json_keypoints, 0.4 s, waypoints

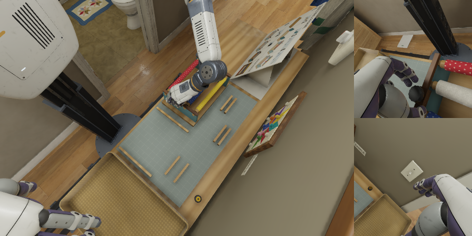R 445 -231 519, 0 0 -100, 100 0 0, 96, tips 15 -12 123, 21 106 124, 4 106 125, -13 107 122, -28 104 102. L 441 183 138, -1 1 -100, 81 58 0, 43, tips 15 -18 125, 24 -76 125, 7 -76 126, -10 -41 64, -22 -39 59. Base. Camera 593 -128 802, -18 32 -93, 90 44 -2
{"right": {"points": [445.3, -230.8, 639.3, 387.2, -230.7, 519.3, 503.2, -230.6, 519.3], "thumb": [15.0, -12.0, 123.1], "index": [21.1, 105.6, 124.2], "middle": [4.0, 106.3, 125.3], "ring": [-12.5, 106.7, 121.6], "little": [-28.1, 104.4, 102.2]}, "left": {"points": [442.2, 181.5, 258.4, 467.0, 201.0, 138.4, 415.6, 164.1, 138.4], "thumb": [14.8, -17.5, 124.7], "index": [23.6, -75.7, 125.2], "middle": [6.7, -76.0, 125.6], "ring": [-10.3, -41.0, 63.9], "little": [-21.7, -39.4, 58.6]}, "base": [0.0, 0.0, 0.000]}

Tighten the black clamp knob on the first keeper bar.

{"right": {"points": [444.7, -230.6, 639.6, 386.6, -230.6, 519.6, 502.6, -230.6, 519.6], "thumb": [14.9, -12.0, 123.1]}, "left": {"points": [440.1, 182.6, 259.1, 442.1, 214.2, 139.1, 438.2, 151.0, 139.0], "thumb": [14.6, -17.7, 124.7], "index": [23.6, -76.0, 125.2], "middle": [6.7, -75.9, 125.6], "ring": [-10.3, -40.1, 65.8], "little": [-21.5, -39.5, 58.7]}, "base": [-0.2, -0.5, -0.001]}
